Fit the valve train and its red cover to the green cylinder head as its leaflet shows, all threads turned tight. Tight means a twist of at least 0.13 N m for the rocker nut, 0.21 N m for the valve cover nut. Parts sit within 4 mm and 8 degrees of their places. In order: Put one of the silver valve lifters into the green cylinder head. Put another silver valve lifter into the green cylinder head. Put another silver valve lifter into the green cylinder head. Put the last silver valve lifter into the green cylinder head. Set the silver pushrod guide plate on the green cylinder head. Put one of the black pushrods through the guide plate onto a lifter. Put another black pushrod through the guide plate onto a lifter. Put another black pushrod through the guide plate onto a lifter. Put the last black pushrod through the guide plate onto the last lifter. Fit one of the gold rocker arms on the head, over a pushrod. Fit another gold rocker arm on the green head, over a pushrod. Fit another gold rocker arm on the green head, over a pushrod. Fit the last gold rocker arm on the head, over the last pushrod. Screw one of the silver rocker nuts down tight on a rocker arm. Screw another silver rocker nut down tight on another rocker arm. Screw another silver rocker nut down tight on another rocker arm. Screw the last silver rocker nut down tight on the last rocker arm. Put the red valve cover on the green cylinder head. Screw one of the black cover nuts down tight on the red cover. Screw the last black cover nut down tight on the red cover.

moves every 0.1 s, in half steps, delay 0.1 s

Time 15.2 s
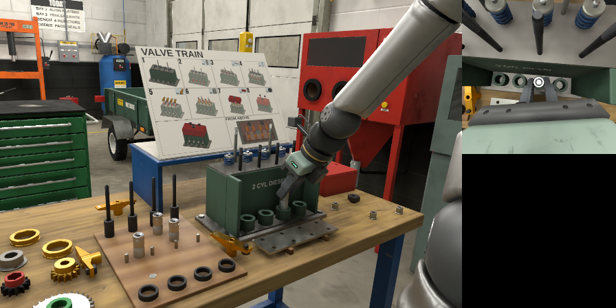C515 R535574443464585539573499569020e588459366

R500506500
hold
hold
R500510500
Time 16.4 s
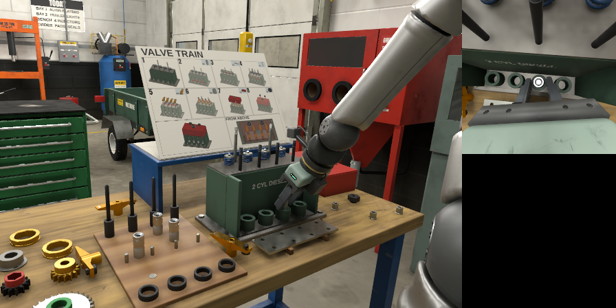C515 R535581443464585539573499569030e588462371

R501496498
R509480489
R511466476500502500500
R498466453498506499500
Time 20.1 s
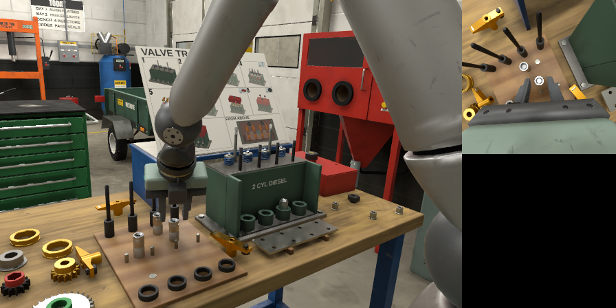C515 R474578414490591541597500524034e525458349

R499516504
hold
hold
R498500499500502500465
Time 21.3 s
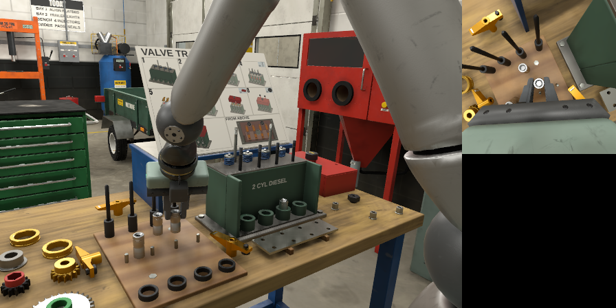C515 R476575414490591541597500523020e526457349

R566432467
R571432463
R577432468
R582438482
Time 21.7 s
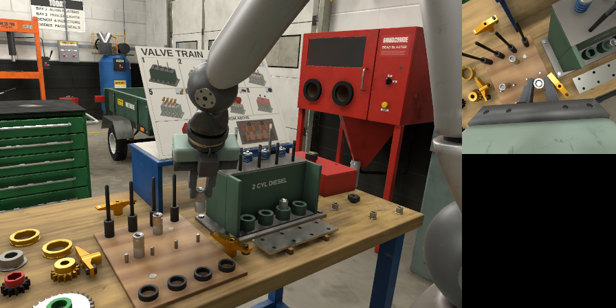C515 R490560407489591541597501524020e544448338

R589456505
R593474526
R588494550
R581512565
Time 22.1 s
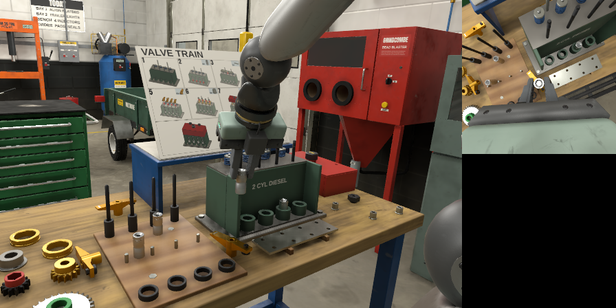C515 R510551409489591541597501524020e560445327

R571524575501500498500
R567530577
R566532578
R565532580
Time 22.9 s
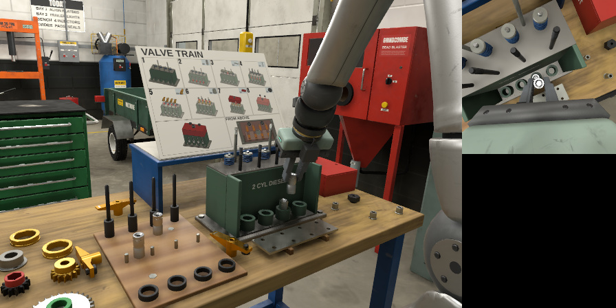C515 R540564443490591541597500523020e555450351

R534534541
R515532517
R503520502
hold
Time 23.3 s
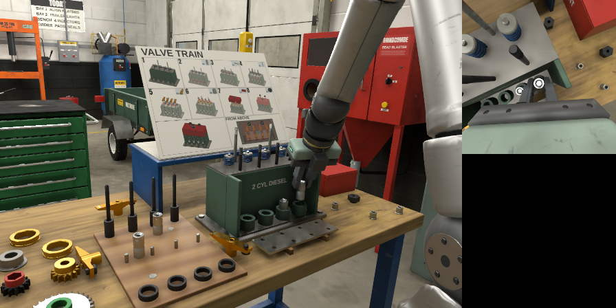C515 R547572451490591541597500523020e557454362

hold
R500500500
hold
R500502500500498500500
R500506500
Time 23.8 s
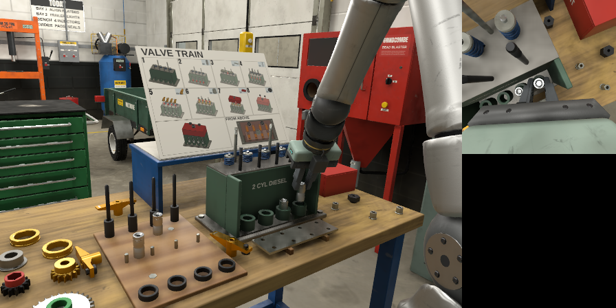C515 R547572451490591541597500524020e557455363

R500510500
R500510500
R500508500
R500508500
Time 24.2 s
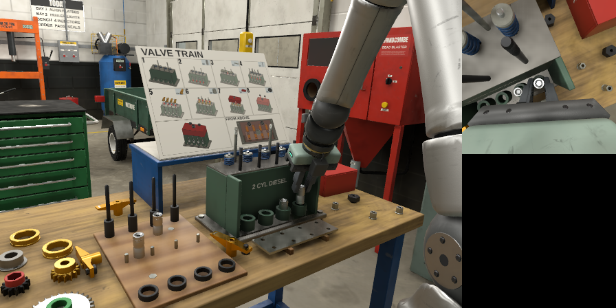C515 R547574451490591541597500524020e558455364

R499508502
R500508500
hold
R500500500
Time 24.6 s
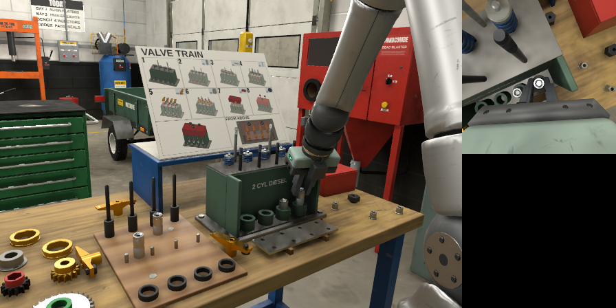C515 R547576451490591541597500524020e558456366

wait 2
R500510500
R500522500
R500524500
R500516500
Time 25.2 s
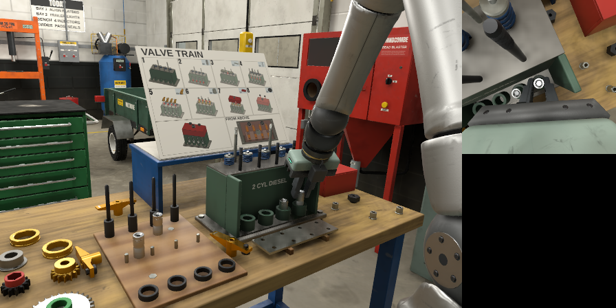C515 R547578451490591541597500524020e558457368

R500508500
R500504500499500502510
R500502500499500502509
hold
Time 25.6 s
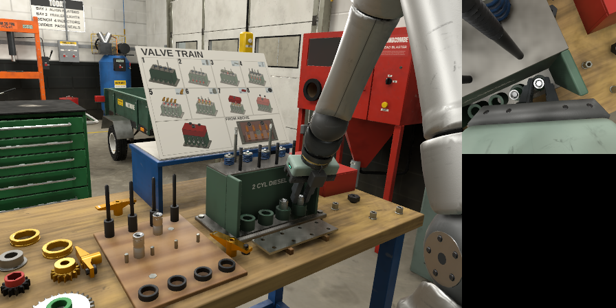C515 R547581451489591541597500524031e559458370

hold
R501496498
R502480491
R500460480
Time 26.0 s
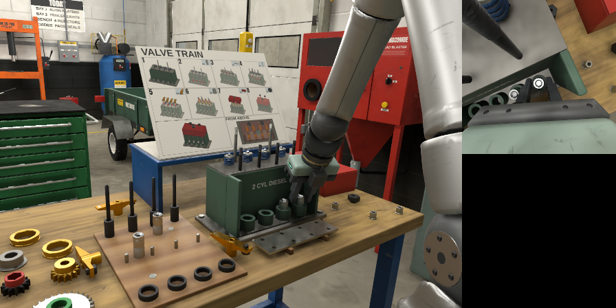C515 R547580451489591541597501524029e559458369

R483448469500498500500
R465442463
R449438458500496500500
R440436454
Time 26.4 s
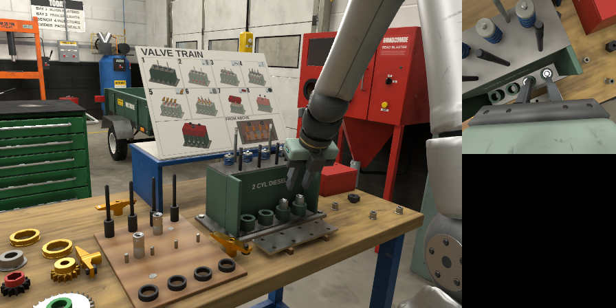C515 R541568444489591541597501526029e557452358

R437436454498496499500
R434436455498494499503
R431442455500496500500
R426450456500496500500
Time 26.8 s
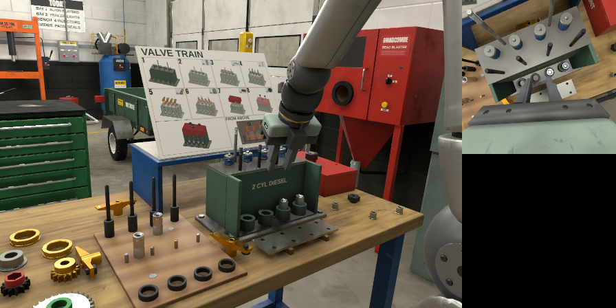C515 R527554433487591540596500529032e555447341

R418464460500494500500
R410480464500494500500
R406502468500494500500
R405522476500494500500
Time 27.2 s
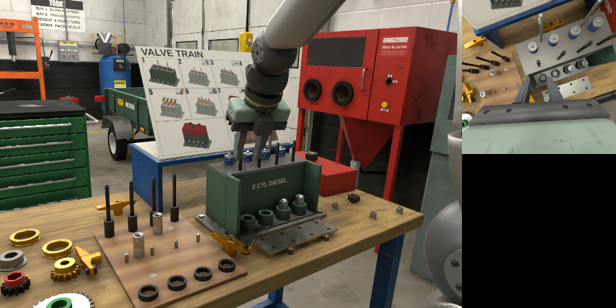C515 R508547424486591540594500533032e556446334

R407538484
R409548488500496500503
R413554492500494500500
R415556493499494502500
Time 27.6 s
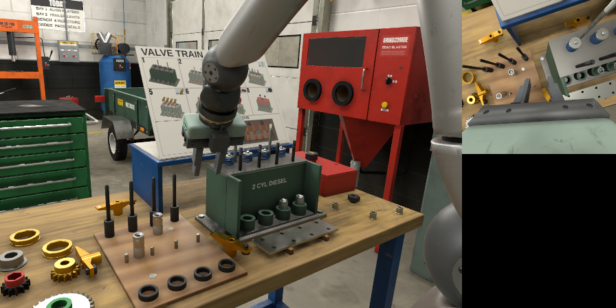C515 R488556421485591539593499536035e545449341

R418556492499496502500
R420554492502496501500
R435542493502496501500
R452530496
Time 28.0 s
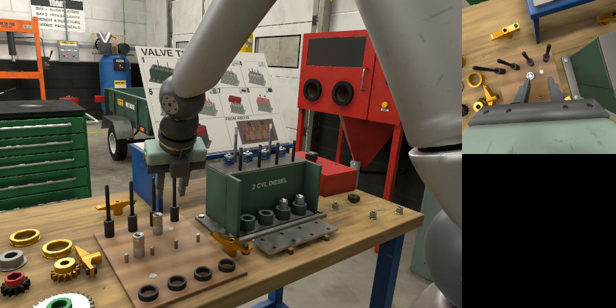C515 R470568419484591539592500539035e530455348

R476516499500498500500
hold
hold
hold
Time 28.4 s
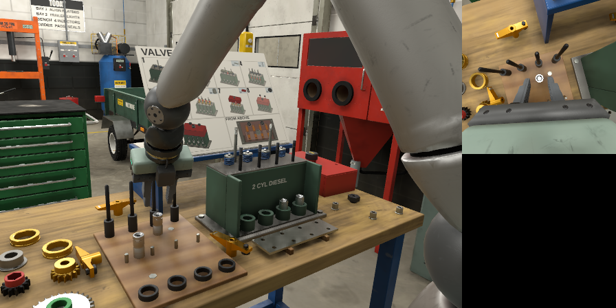C515 R465571419483591539592500540035e524458349

R498514503
R498530506
R497536508
R498534506
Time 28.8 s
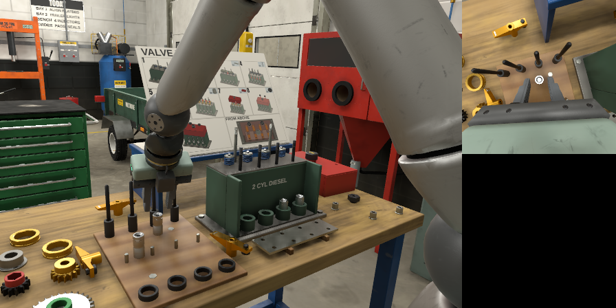C515 R465576420483591539592500540035e522460351

R498530506
R498528506
R499516504
hold
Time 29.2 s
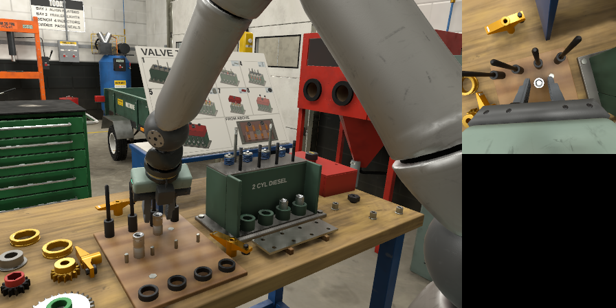C515 R464582421483591539592500540035e518463353

hold
R500500500500500500465
hold
hold
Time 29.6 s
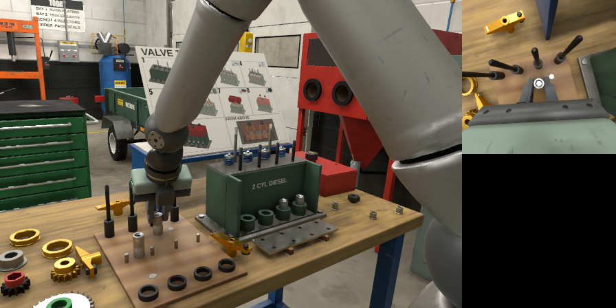C515 R464582421483591539592500540020e517463353

hold
R500496500
R503476500
R508452499
R527434498500496500500
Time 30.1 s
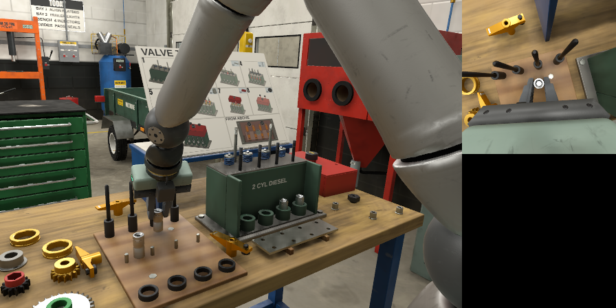C515 R465579421483591539592500540020e519462353

R546426495500492500500
R562422495500490500500
R565420494498490499500
R568418494498490499500
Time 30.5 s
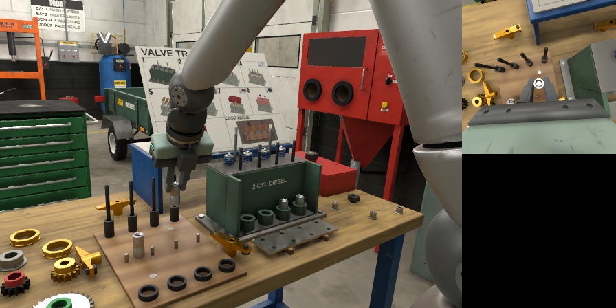C515 R476562420481591538589500546020e534454348

R568418494498490499500
R572424497500490500500
R579436502500488500500
R587464514500486500500
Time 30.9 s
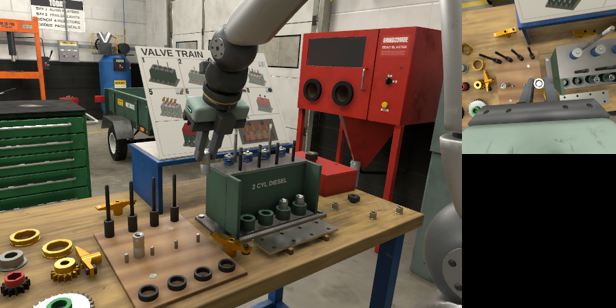C515 R492545419478591536585500553020e551447338

R591496526498484499500
R582534535498484499500
R568562539500486500500
R560578541502488501500
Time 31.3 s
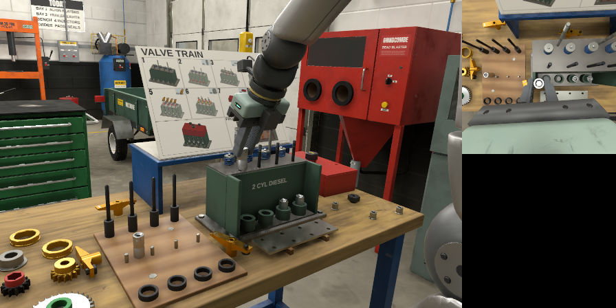C515 R510547425474591532578500562020e557446335

R555580540503490500500
R549576535501492498500
R540572530500492500500
R525558519
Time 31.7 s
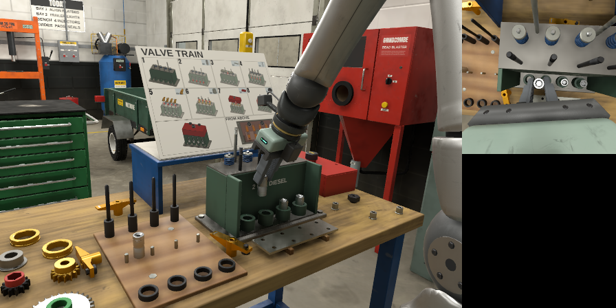C515 R521564434471591531574500568020e556449349

R511542509
R502522501501498498500
hold
hold
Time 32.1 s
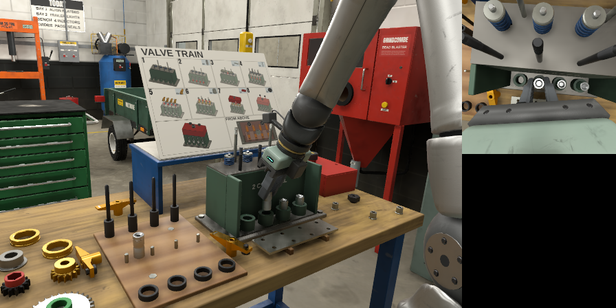C515 R524572436471591531572500569020e557452358

hold
R498502499
R498506499
R500510500
R500510500
